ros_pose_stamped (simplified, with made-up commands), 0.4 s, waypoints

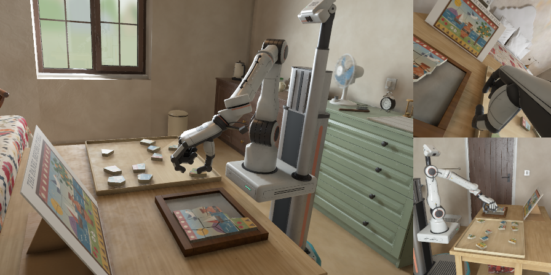R 507 206 66, 12 -5 -99, 98 -13 12, 23, tips 24 36 155, 24 97 156, 8 62 105, -14 57 94, -30 56 84. Base. Camera 938 1179 529, -43 -86 -30, -90 43 7
pose: {position: {x: 0.5070, y: 0.2058, z: 0.0658}, orientation: {x: 0.751, y: 0.658, z: 0.027, w: 0.057}}
gripper: {position: 0.0227}
thumb: {thumb_x: 0.0242, thumb_y: 0.0355, thumb_z: 0.1551}
index: {index_x: 0.0242, index_y: 0.0971, index_z: 0.1563}
middle: {middle_x: 0.0085, middle_y: 0.0619, middle_z: 0.1050}
ring: {ring_x: -0.0143, ring_y: 0.0569, ring_z: 0.0936}
little: {little_x: -0.0302, little_y: 0.0558, little_z: 0.0844}
base: {forward: 0.0000, left: 0.0000, turn_left: 0.000}

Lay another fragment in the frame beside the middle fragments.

pose: {position: {x: 0.5071, y: 0.2051, z: 0.0658}, orientation: {x: 0.751, y: 0.658, z: 0.026, w: 0.057}}
gripper: {position: 0.0235}
thumb: {thumb_x: 0.0243, thumb_y: 0.0357, thumb_z: 0.1551}
index: {index_x: 0.0242, index_y: 0.0971, index_z: 0.1562}
middle: {middle_x: 0.0085, middle_y: 0.0621, middle_z: 0.1050}
ring: {ring_x: -0.0144, ring_y: 0.0573, ring_z: 0.0935}
little: {little_x: -0.0304, little_y: 0.0559, little_z: 0.0841}
base: {forward: -0.0014, left: -0.0582, turn_left: 0.000}
